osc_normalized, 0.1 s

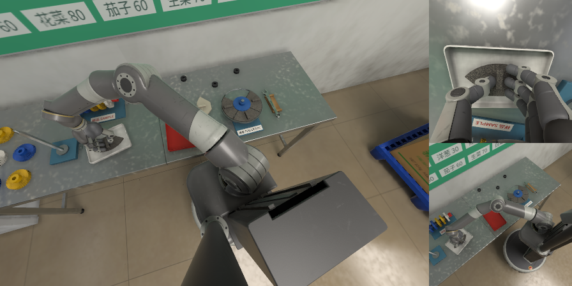R 552 512 42, 0 3 -100, -6 100 3, 18, tips 0 -22 176, 30 20 178, 0 19 178, -30 21 178. Base. Camera -7 131 806, 36 -18 -92, -44 -90 0

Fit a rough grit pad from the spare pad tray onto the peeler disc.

[0.001, -0.002, -0.001, 0.000, 0.000, 0.000, 0.86, 0.000, 0.000, 0.000, 0.000, 0.000, 0.000, 0.000, -0.009, 0.000, 0.000, -0.007, 0.000, 0.000, 0.000, 0.000]
